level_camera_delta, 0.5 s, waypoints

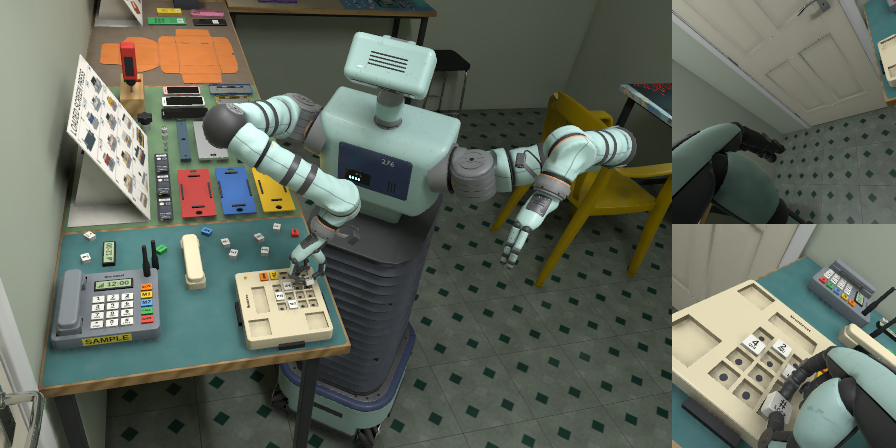R 39 889 929, 20 97 -14, -95 15 -27, 7, tips 15 25 91, 16 51 92, 6 38 53. L 417 659 825, 0 100 -1, 55 1 83, 81, tips 13 10 103, 18 -89 104, 3 -90 105. Base. Camera 933, 7 61 79, 99 -11 0

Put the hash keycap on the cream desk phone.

R500505500500501500493t502510495i501490494m500500500 L500500500i500500500 B500500500
